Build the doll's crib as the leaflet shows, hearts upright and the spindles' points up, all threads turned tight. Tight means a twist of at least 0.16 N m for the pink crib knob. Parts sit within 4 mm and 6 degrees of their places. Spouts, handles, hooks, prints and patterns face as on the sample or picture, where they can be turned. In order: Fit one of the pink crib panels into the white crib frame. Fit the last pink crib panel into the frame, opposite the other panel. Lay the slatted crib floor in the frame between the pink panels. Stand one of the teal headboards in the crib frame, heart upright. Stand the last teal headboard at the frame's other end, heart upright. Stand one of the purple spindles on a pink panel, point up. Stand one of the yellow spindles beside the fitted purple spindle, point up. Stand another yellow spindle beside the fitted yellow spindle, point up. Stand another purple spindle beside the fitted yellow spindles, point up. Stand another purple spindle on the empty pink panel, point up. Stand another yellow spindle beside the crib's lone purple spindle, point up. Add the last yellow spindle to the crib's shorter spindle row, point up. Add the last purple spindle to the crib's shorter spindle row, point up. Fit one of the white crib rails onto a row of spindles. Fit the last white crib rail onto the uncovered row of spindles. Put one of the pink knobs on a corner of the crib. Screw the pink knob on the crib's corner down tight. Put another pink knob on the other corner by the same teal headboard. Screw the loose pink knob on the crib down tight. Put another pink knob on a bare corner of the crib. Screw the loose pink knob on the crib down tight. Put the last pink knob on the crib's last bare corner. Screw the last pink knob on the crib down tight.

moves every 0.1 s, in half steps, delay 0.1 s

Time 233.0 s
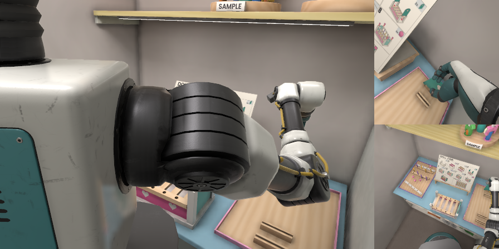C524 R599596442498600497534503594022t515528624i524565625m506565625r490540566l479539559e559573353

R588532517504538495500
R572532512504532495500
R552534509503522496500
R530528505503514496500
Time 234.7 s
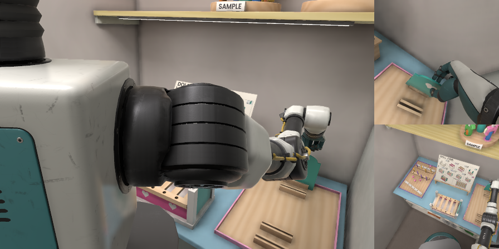C524 R617615446500600500556500583022t515528624i524565625m506565625r490540566l479539559e554568363

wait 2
Rt500504500i500496500m500495500
hold
Rt500504500i500496500
Rt500504500i500495500m500495500
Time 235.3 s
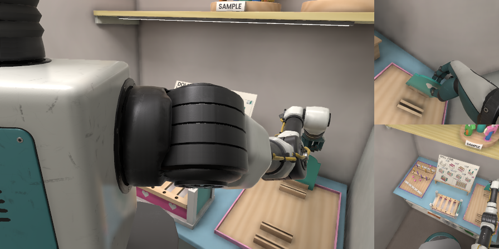C524 R617615446500600500556500583015t515532624i524562625m506561625r490540566l479539559e554568363

Rt500504500m500495500
Rt500504500i500495500m500495500
Rt500504500i500495500m500495500
Rt500504500i500495500m500495500
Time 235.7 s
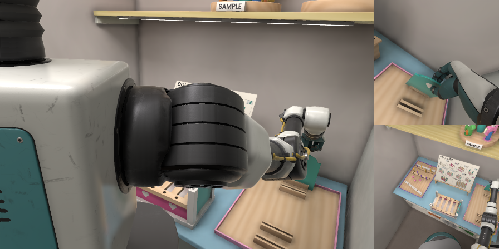C524 R617615446500600500556500583006t515536624i524557625m506556625r490540566l479539559e554568363

Rt500502500i500495500m500497500
Ri500499499m500499499
Rt501508498i499498499m500497498r500500499l500500499
Rt501513495i498496498m500495497r500500497l501500497
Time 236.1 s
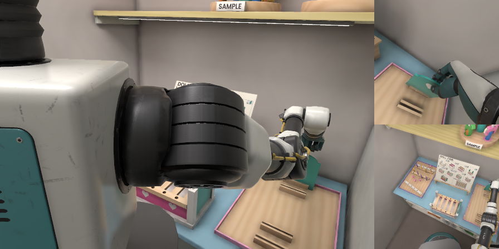C524 R617614446500600500556500583004t515536625i524554626m506554626r490540566l479539559e554568363

Rt501514495i498495498m500494497
Ri499493498m499493497r500500497
Rr500500497l501500497
hold
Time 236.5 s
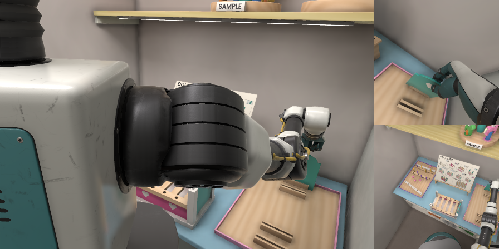C524 R617615446500600500556500583001t515538624i524554626m506554625r490540562l479539556e554568363

Rr500500497
Rr500500497l500500498
hold
hold
R499490498m500493497r499501498l500501499
